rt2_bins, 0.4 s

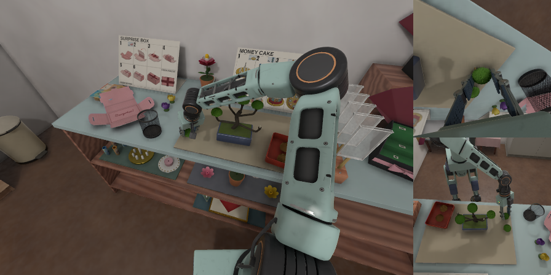R 603 216 37, 41 15 -90, -38 93 -1, 47. Camera 1 134 618, 70 -1 -72, -1 -100 0

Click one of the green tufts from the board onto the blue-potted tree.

0 128 128 144 128 128 128 183
